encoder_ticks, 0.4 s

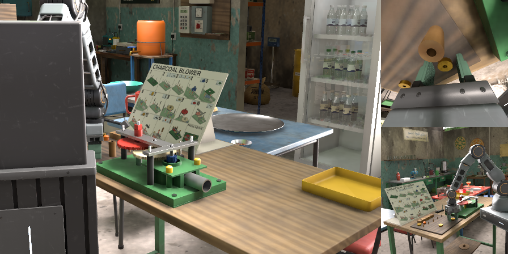R joints 22 28 124 0 28 67, 398 -139 25, -1 1 -100, -100 -1 1, 48. Torso joints 474. Base. Camera -1087 -109 474, 95 -22 -24, -22 -97 1
2303,2372,3461,2051,2365,2810,48,474,0,0,2048

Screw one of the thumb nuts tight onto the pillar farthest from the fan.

2303,2373,3460,2054,2367,2807,36,474,0,0,2048
